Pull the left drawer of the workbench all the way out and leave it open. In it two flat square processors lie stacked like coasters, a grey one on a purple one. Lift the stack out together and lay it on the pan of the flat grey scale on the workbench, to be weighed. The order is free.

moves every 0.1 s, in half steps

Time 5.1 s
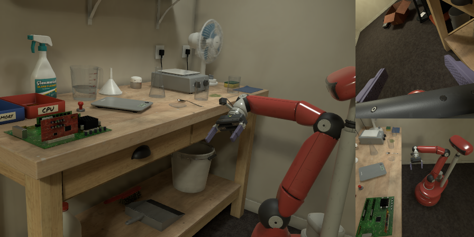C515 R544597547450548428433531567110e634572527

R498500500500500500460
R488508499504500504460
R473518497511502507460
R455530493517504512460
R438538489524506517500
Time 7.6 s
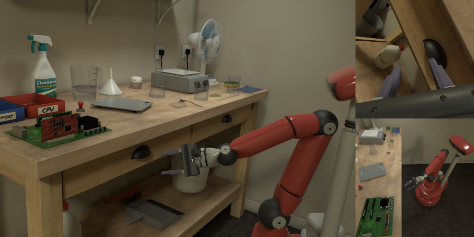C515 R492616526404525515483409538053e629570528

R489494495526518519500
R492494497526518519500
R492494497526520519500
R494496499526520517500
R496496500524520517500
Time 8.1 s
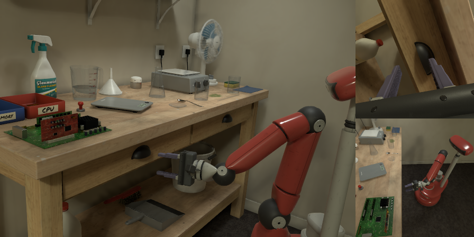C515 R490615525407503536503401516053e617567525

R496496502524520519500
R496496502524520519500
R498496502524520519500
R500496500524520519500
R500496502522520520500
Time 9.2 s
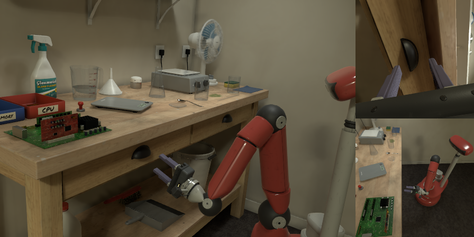C515 R489614525423466554528406480053e583567523

hold
hold
R502498504
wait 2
R498498504
R489494511
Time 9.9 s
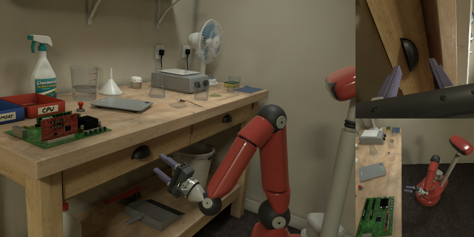C515 R489613525423466554528406480053e583567523

R478488521
R467482532
R462480539
R463482532
R469484528
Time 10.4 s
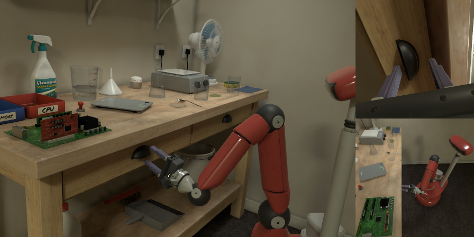C515 R480609533423466554528406480053e582567524

R476486521
R482488518
R489494509
hold
hold
hold
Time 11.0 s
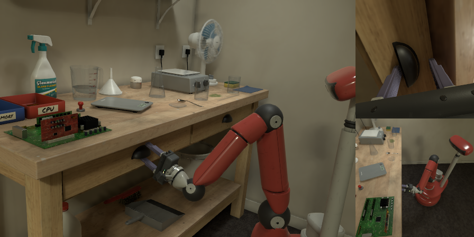C515 R476607536423466554528406480053e581567525

R502498502500500500460
R502498502500500500460
R500500502500500500460
R500498502500500502462
hold
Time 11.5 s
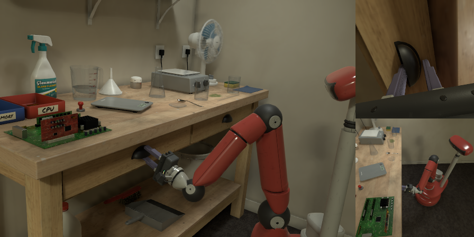C515 R476608536423466554528406480031e581567525

hold
R513492494
R530492480500500500500
R558492463
R584492444
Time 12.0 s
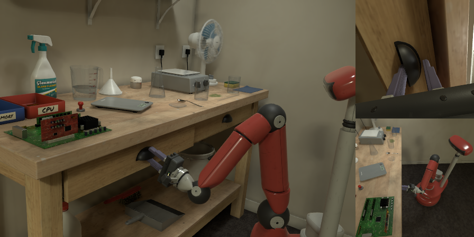C515 R480608533423467554527406481031e584567524

R597492434
R599492432
R597492432
R597492432
R597492432
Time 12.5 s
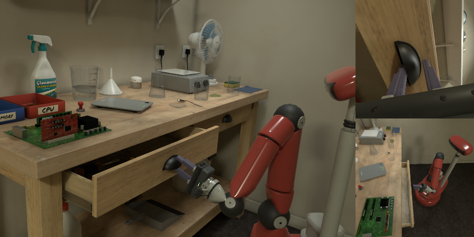C515 R507608514423467555527406481031e598565522

R597492432
R595490433
R591490435
R578490445
R559490457
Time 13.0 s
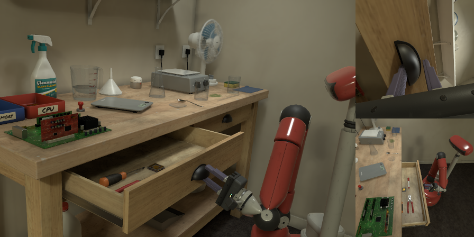C515 R528608500423468555527405481031e603565522

R537490474
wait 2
R506490495
hold
R506490495502498502530
hold
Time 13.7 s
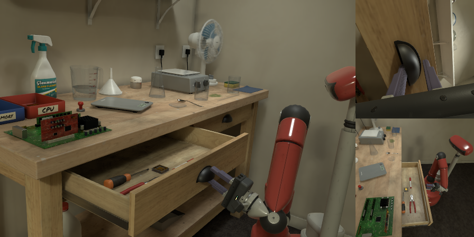C515 R532608497423467555527406481035e603565521

hold
hold
hold
hold
R510498497496500500500
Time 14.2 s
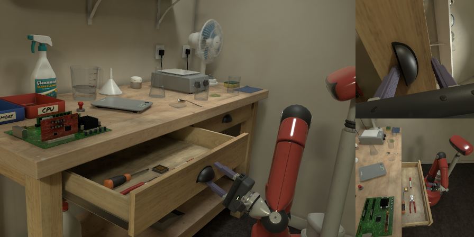C515 R533607496423466554528406481061e603565521

R526496485490500499500
R537482476482502498500
R535460472473504497500e544502513
R526444477467504496500e555504520
R512438484463504494500
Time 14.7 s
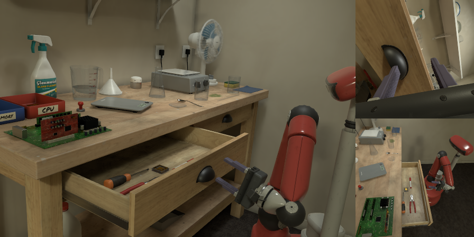C515 R540600491424479561525403499061e611566524

R499438492463504494500
R490440499465506496500
R485448506466506500500
R479454512464506500500
R476458515464508500500
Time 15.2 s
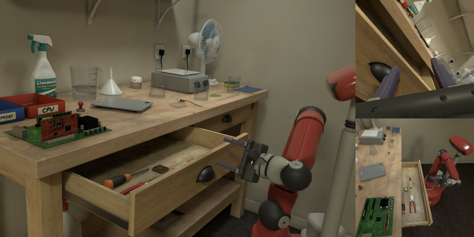C515 R538585490427504568523408530061e618567528

R474464517466510502500
R472472521466510502500
R469478524466510502500
R469482526466510504500
R467490528466512504500
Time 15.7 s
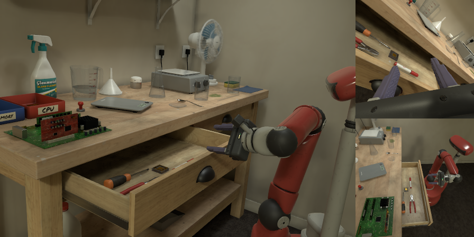C515 R530578496433525570529422556061e617567528

R467494528464512504500
R465500528464512504500
R465504530466512504500
R463510532466512506500
R463516532466512506500
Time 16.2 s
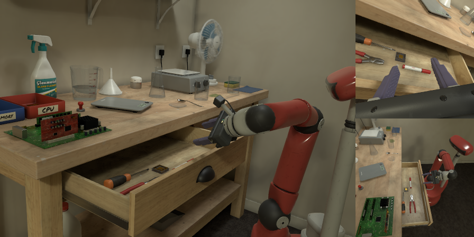C515 R521579503440545566539445574061e615566527

R464520534466512506500
R463526532466512506500
R463532532466512506500
R461540533466512504500
R461546533466510504500
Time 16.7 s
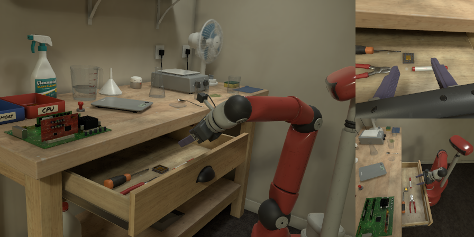C515 R511587512444562555550472582061e614566528

R463554530466510506500
R465560528466508506500
R470558524470506505500
R480548514478502505500
R489532507486500504500
